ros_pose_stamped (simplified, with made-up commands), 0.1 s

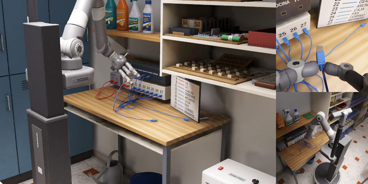R 536 35 999, 49 -52 -70, -63 -76 12, 7, tips 0 -18 158, 30 94 177, 0 13 161, -30 95 176. Camera -931 -1673 1544, 63 72 -27, 75 -66 0
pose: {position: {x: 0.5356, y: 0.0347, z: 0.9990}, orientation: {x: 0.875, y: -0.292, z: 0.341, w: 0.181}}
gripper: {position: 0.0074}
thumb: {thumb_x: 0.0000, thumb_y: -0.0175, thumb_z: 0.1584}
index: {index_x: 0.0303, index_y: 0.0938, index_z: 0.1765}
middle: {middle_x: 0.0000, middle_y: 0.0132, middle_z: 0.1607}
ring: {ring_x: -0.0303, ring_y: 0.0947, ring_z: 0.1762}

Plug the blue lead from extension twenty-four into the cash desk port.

pose: {position: {x: 0.5430, y: 0.0872, z: 1.0038}, orientation: {x: 0.890, y: -0.241, z: 0.352, w: 0.159}}
gripper: {position: 0.0000}
thumb: {thumb_x: 0.0000, thumb_y: -0.0105, thumb_z: 0.1539}
index: {index_x: 0.0303, index_y: 0.0942, index_z: 0.1765}
middle: {middle_x: 0.0000, middle_y: 0.0017, middle_z: 0.1547}
ring: {ring_x: -0.0303, ring_y: 0.0939, ring_z: 0.1769}
